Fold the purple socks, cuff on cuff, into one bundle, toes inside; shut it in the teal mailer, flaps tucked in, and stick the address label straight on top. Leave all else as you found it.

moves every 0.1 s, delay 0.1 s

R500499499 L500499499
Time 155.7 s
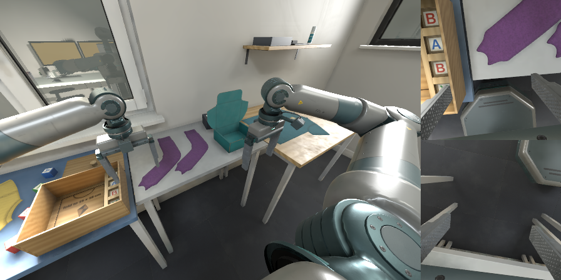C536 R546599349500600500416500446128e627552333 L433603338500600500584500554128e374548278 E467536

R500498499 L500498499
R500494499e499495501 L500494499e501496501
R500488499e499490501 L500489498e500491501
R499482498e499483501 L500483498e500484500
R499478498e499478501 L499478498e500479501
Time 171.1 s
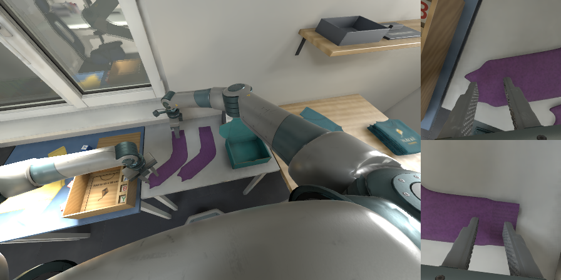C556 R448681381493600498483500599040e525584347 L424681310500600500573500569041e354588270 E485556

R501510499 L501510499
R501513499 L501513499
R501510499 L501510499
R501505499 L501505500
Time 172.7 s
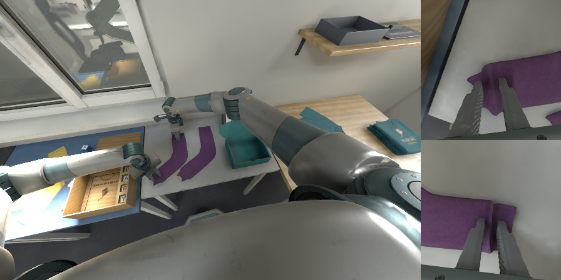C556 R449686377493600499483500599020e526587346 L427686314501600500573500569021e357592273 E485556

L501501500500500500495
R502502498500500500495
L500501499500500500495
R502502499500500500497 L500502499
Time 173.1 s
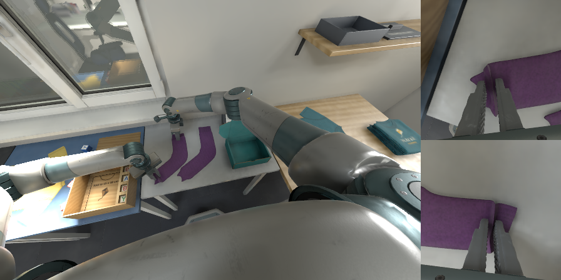C556 R449686377493600499483500599010e526587346 L427686314501600500573499569011e357592273 E485556

R502501499 L500502499500500501497
R502501499499500500497
L500502499500500501497
R501502498
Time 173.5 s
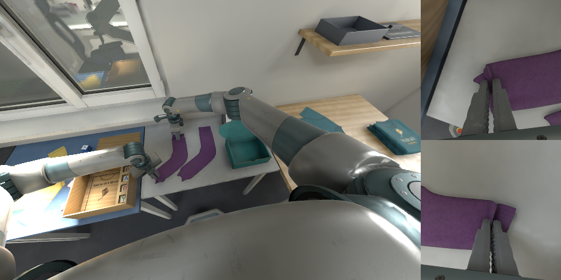C556 R449686377493600499483500599004e526587346 L427686314500600500573500569004e357592274 E485556

L500501498
hold
R502502498500500500505
L500501499499499500505
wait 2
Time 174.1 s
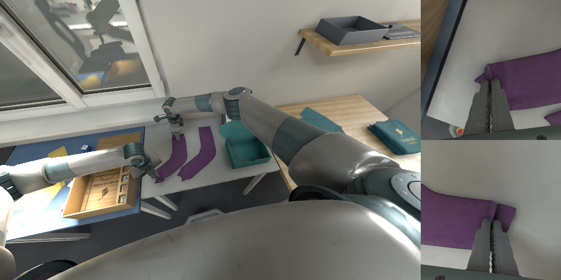C556 R449686377493600499483500599004e526587346 L427686314500600500573500569004e357592273 E485556

hold
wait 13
Re494493501
Re493486502
R501502499e490482502
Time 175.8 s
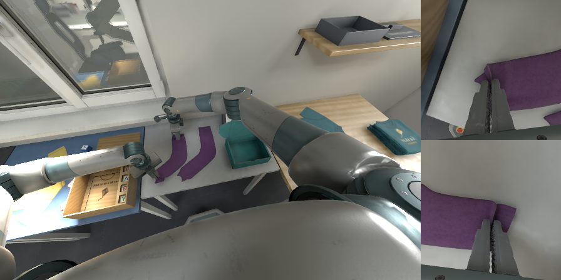C556 R449686377493600499483500599004e526586347 L427686314500600500572500569004e357592274 E485556

Re489483501
Re487483501
hold
hold
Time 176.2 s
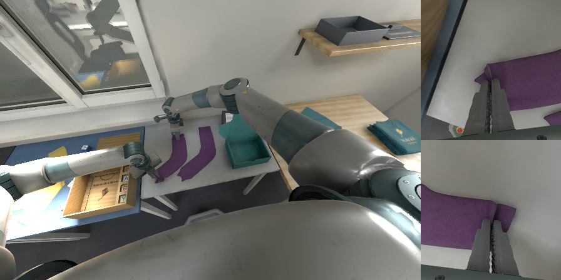C556 R449686377493600499483500599004e523579348 L427686314500600500572500569004e357592274 E485556

hold
hold
R502486499e501488503 L500486498
R502470499 L500469499
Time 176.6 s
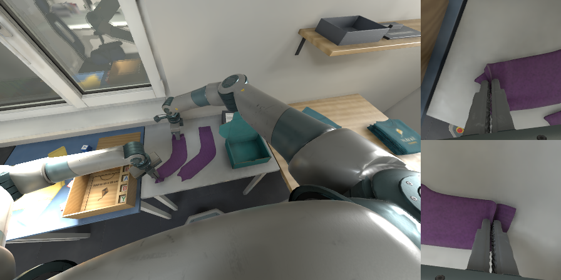C556 R449686377494600498483500599004e522577348 L427686314500600500572500569004e357592274 E485556

R504453500501501500500 L503453500
R508447500500501499500 L507447499
R516446501500501497500 L515446500500501501500e500477516
R525448502500500495500 L523449501e507479524
